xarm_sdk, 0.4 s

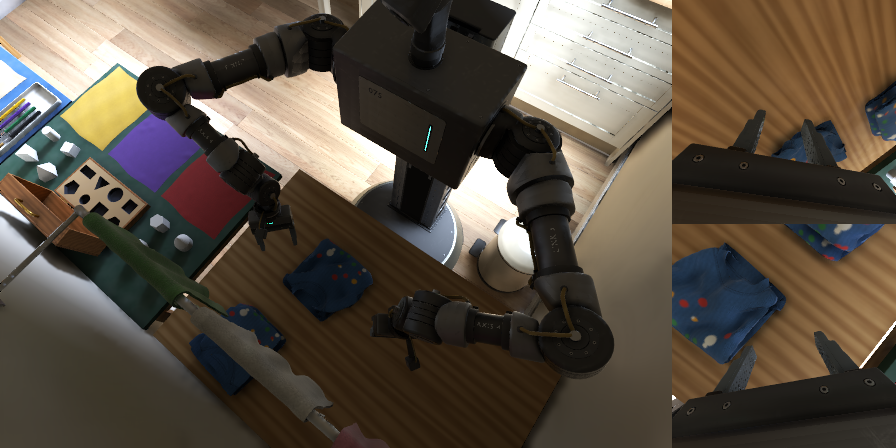R 468 -158 881, 28 25 -93, 73 -68 3, 81. L 494 224 898, 18 -20 -96, 56 -78 26, 50. Base. Camera 618 267 1949, -25 -28 -93, -60 79 -8
right.set_servo_cartesian([467.8, -157.7, 881.0, 177.9, -21.9, 47.6])
right.set_gripper_position(623)
left.set_servo_cartesian([493.6, 224.0, 897.7, 164.8, -1.7, 36.1])
left.set_gripper_position(388)
base.move(0.0, 0.0, 0.0)

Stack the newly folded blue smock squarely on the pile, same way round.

right.set_servo_cartesian([472.0, -130.7, 876.5, 179.7, -25.3, 31.7])
right.set_gripper_position(433)
left.set_servo_cartesian([488.1, 189.4, 888.7, 162.8, -10.7, 26.4])
left.set_gripper_position(465)
